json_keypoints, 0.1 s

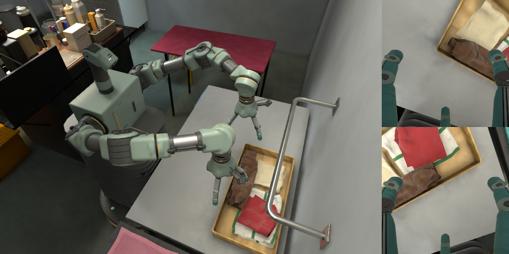R 620 -155 976, 8 0 -100, -86 -50 -7, 142, tips 0 -82 147, 71 41 147, -71 41 147. L 619 139 976, 9 0 -100, 86 -50 8, 142, tips 0 82 147, 71 -41 147, -71 -41 147. Base. Camera 735 -611 1769, -31 61 -73, 91 41 -4
{"right": {"points": [609.5, -155.5, 1095.1, 689.4, -114.5, 981.6, 549.9, -196.1, 969.5], "thumb": [0.0, -82.3, 146.6], "index": [70.9, 40.9, 146.6], "middle": [-70.7, 40.7, 146.5]}, "left": {"points": [608.1, 138.6, 1095.7, 688.9, 98.4, 982.5, 548.9, 179.1, 970.0], "thumb": [0.0, 82.4, 147.1], "index": [71.2, -41.1, 147.0], "middle": [-71.1, -41.0, 146.9]}, "base": [0.0, 0.0, 0.000]}

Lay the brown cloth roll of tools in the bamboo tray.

{"right": {"points": [581.9, -160.2, 1098.6, 659.7, -119.5, 983.5, 520.1, -201.2, 974.2], "thumb": [0.0, -82.2, 146.7], "index": [70.6, 40.9, 146.8], "middle": [-70.6, 40.7, 146.6]}, "left": {"points": [580.7, 145.3, 1098.8, 659.1, 104.9, 984.0, 518.8, 185.5, 974.2], "thumb": [0.0, 82.3, 147.2], "index": [71.1, -41.1, 147.0], "middle": [-71.0, -41.0, 146.9]}, "base": [0.0, 0.1, 0.000]}
